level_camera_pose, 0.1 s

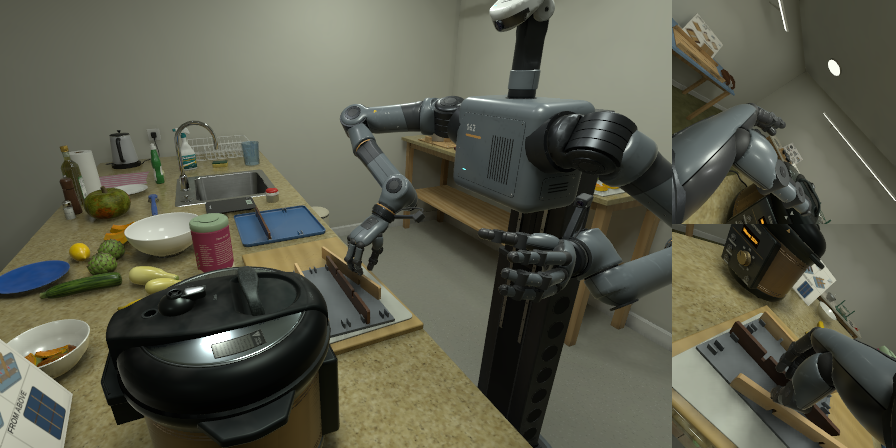R 63 490 867, -8 100 -1, -83 -7 -55, 21, tips 16 27 124, 25 65 125, 6 65 125, -13 40 61. L 229 247 483, -98 -17 7, 6 6 100, 96, tips 17 13 122, 29 -106 123, 6 -107 125, -18 -107 121. Base. Camera 598, -1 39 92, 100 2 0
R516622467492600499417493445021t500500500i500500500m500500500r500500500 L557562371402483507506506600096t500500500i500500500m500500500r500500500 B500500500

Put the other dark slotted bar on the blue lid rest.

R511622466487598513414495450023t501499500i500501500m500501500r500500505
